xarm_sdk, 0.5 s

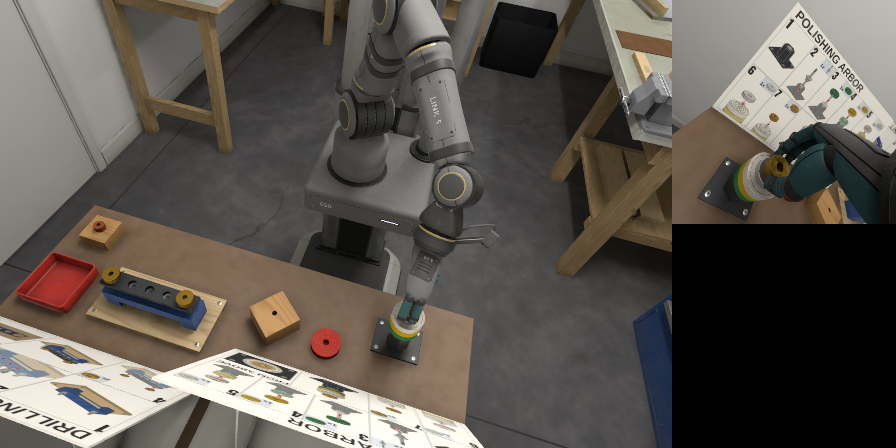R 455 183 134, -1 1 -100, 97 -22 -1, 23, tips 13 22 104, 21 58 106, 5 57 105. Base. Camera 826 100 740, -63 -11 -77, -27 96 9
arm.set_servo_cartesian([455.0, 182.8, 134.1, -179.2, -0.6, 77.0])
arm.set_gripper_position(238)
arm.move_thumb(13.3, 22.3, 104.2)
arm.move_index(20.7, 57.5, 105.6)
arm.move_middle(5.1, 57.4, 105.0)
base.move(0.0, 0.0, 0.0)

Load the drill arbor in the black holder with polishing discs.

arm.set_servo_cartesian([455.7, 181.2, 132.8, -180.0, 0.0, 8.5])
arm.set_gripper_position(85)
arm.move_thumb(13.7, 33.1, 101.9)
arm.move_index(19.0, 50.5, 104.1)
arm.move_middle(5.1, 52.6, 103.9)
base.move(0.0, 0.1, 0.0)
